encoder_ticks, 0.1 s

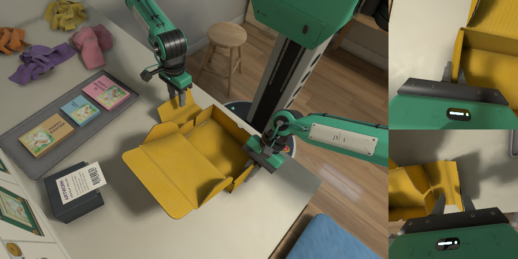R joints 64 40 -82 115 70 -85 75, 480 -121 78, 0 11 -99, -2 -99 -11, 40. L joints 80 49 -120 125 23 -65 100, 503 212 26, 55 -1 -83, -2 -100 0, 9. Torso joints 668. Base. Camera 842 288 710, -42 -37 -83, -71 70 5
2773,2504,1120,3362,2841,1083,2902,40,2956,2606,679,3471,2311,1304,3182,9,668,0,0,2048

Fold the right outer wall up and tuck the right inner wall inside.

2775,2493,1124,3360,2846,1080,2909,40,2935,2604,676,3462,2260,1301,3206,8,667,0,0,2048
